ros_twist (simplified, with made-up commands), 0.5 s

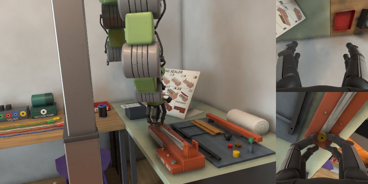R 245 181 72, 0 0 -100, -83 -56 0, 21, tips 19 -18 147, 18 19 147, -18 18 147, -18 -18 147. L 184 770 329, 5 25 -97, -99 12 -2, 126, tips 18 74 147, 18 -74 147, -18 -74 147, -18 74 147. Base. Camera -116 -852 472, 25 94 -22, 96 -27 -6

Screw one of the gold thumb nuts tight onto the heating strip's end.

right_twist: {linear: {x: 0.009, y: 0.003, z: 0.002}, angular: {x: 0.00, y: -0.01, z: -0.61}}
right_gripper: {position: 0.005}
right_thumb: {thumb_x: -0.001, thumb_y: 0.015, thumb_z: -0.006}
right_index: {index_x: 0.000, index_y: -0.015, index_z: -0.006}
right_middle: {middle_x: 0.000, middle_y: -0.015, middle_z: -0.005}
right_ring: {ring_x: 0.000, ring_y: 0.016, ring_z: -0.005}
left_twist: {linear: {x: 0.001, y: 0.000, z: 0.000}, angular: {x: 0.00, y: 0.00, z: 0.00}}
left_gripper: {position: 0.126}
left_thumb: {thumb_x: 0.000, thumb_y: 0.000, thumb_z: 0.000}
left_index: {index_x: 0.000, index_y: 0.000, index_z: 0.000}
left_middle: {middle_x: 0.000, middle_y: 0.000, middle_z: 0.000}
left_ring: {ring_x: 0.000, ring_y: 0.000, ring_z: 0.000}
cmd_vel: {linear: {x: 0.000, y: 0.000}, angular: {z: 0.000}}
